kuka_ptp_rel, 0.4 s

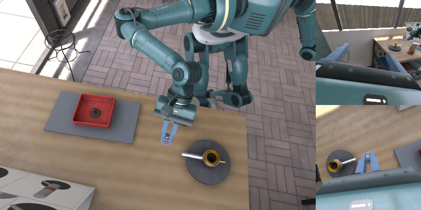R joints -30 89 40 110 -114 82 55, 440 -524 919, 43 -32 -85, -58 -81 1, 12. L joints 24 24 17 140 -109 78 -16, 423 183 1065, 72 -69 -7, -69 -69 -22, 110. Torso joints 268. Base. Camera 636 -658 1504, -46 21 -86, 32 95 6

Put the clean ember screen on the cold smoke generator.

R: PTP_REL {A1 -10.13, A2 17.08, A3 2.39, A4 -1.51, A5 7.75, A6 -11.37, A7 6.15}
R: GRIP(0.5)
L: PTP_REL {A1 0.18, A2 0.07, A3 -0.04, A4 0.03, A5 0.00, A6 0.07, A7 0.17}
